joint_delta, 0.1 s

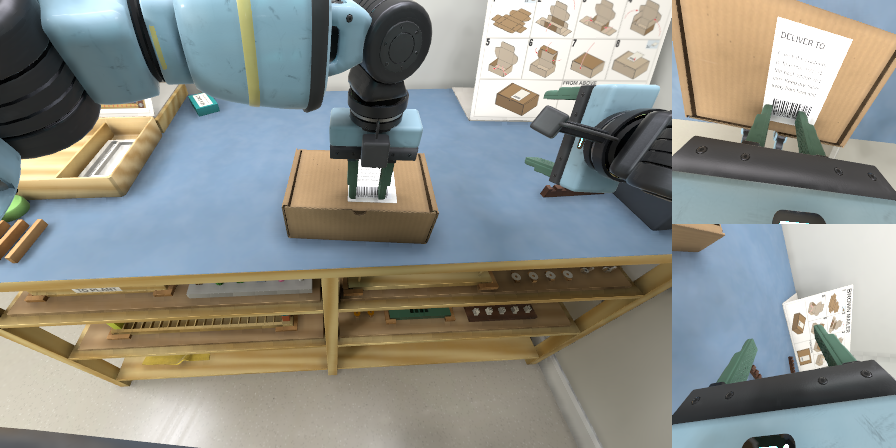R joints 121 62 -86 126 33 -67 -16, 603 -262 1044, 91 2 -42, 42 1 91, 80. L joints 137 6 -102 75 109 -84 69, 542 -14 967, 2 0 -100, 4 -100 0, 34. Torso joints 370. Base. Camera 204 7 1269, 66 5 -75, 8 -100 0

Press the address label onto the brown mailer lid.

R503500501502502497499500 L526511505502524482486511 T499
